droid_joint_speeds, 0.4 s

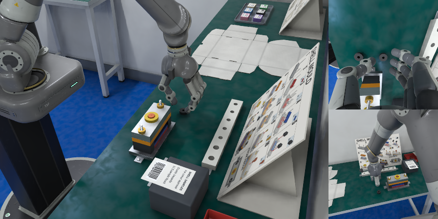R joints -36 23 -10 115 -8 44 10, 505 228 53, 8 1 -100, 99 6 8, 39, tips 0 -33 176, 30 30 178, 0 30 178, -30 30 178. Torso joints 667. Camera 870 -525 670, -40 68 -61, 88 47 -5

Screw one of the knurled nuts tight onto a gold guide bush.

[0.03, 0.12, 0.02, 0.01, 0.06, -0.15, 0.02, 0.75, 0.000, 0.001, 0.002, 0.000, 0.003, 0.000, 0.000, 0.002, 0.000, 0.000, -0.003, 0.001, 0.000]
